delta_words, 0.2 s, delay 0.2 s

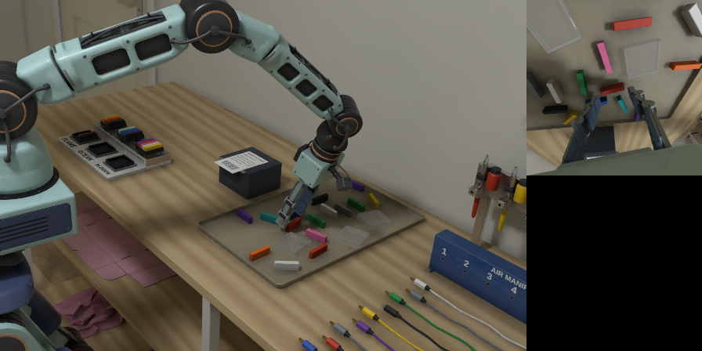R 108 729 1266, -28 93 21, -59 1 -81, 60. Base. Camera 1533, 3 45 89, 100 -6 0

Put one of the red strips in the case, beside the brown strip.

R down 4 tipaway 0
